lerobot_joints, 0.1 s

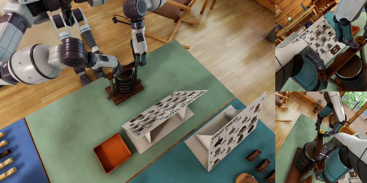R joints 121 38 -68 103 100 -74 -13, 703 3 253, 0 0 -100, 20 98 0, 27, tips 21 34 153, 34 82 155, 9 81 154. L joints 148 58 -97 123 75 -73 60, 691 174 254, 0 0 -100, -99 16 0, 27, tips 21 -33 153, 34 -79 155, 9 -80 154. Torso joints 292. Base. Camera 1147 -133 937, -37 27 -89, 51 86 5
{"right_j1.pos": 121.5, "right_j2.pos": 37.6, "right_j3.pos": -67.8, "right_j4.pos": 103.5, "right_j5.pos": 99.5, "right_j6.pos": -73.8, "right_j7.pos": -12.9, "right_grip.pos": 23, "right_thumb_x.pos": 21.1, "right_thumb_y.pos": 34.1, "right_thumb_z.pos": 153.3, "right_index_x.pos": 33.7, "right_index_y.pos": 81.5, "right_index_z.pos": 154.8, "right_middle_x.pos": 9.0, "right_middle_y.pos": 81.1, "right_middle_z.pos": 154.2, "left_j1.pos": 147.6, "left_j2.pos": 57.9, "left_j3.pos": -97.3, "left_j4.pos": 123.0, "left_j5.pos": 74.8, "left_j6.pos": -72.7, "left_j7.pos": 59.5, "left_grip.pos": 22, "left_thumb_x.pos": 21.4, "left_thumb_y.pos": -32.6, "left_thumb_z.pos": 153.2, "left_index_x.pos": 33.8, "left_index_y.pos": -78.8, "left_index_z.pos": 155.0, "left_middle_x.pos": 9.2, "left_middle_y.pos": -80.3, "left_middle_z.pos": 154.4, "t1.pos": 292.0, "forward.pos": 0.0, "left.pos": 0.0, "turn_left.pos": 0.0}

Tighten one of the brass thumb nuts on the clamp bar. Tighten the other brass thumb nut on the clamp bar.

{"right_j1.pos": 121.5, "right_j2.pos": 37.6, "right_j3.pos": -67.9, "right_j4.pos": 103.5, "right_j5.pos": 99.5, "right_j6.pos": -73.8, "right_j7.pos": -12.9, "right_grip.pos": 21, "right_thumb_x.pos": 21.2, "right_thumb_y.pos": 31.6, "right_thumb_z.pos": 153.0, "right_index_x.pos": 33.7, "right_index_y.pos": 75.5, "right_index_z.pos": 154.9, "right_middle_x.pos": 9.0, "right_middle_y.pos": 77.2, "right_middle_z.pos": 154.2, "left_j1.pos": 147.5, "left_j2.pos": 57.9, "left_j3.pos": -97.3, "left_j4.pos": 122.9, "left_j5.pos": 74.7, "left_j6.pos": -72.7, "left_j7.pos": 59.5, "left_grip.pos": 20, "left_thumb_x.pos": 21.5, "left_thumb_y.pos": -30.3, "left_thumb_z.pos": 153.1, "left_index_x.pos": 33.8, "left_index_y.pos": -72.8, "left_index_z.pos": 154.9, "left_middle_x.pos": 9.2, "left_middle_y.pos": -75.3, "left_middle_z.pos": 154.4, "t1.pos": 291.9, "forward.pos": 0.1, "left.pos": 0.0, "turn_left.pos": 0.0}
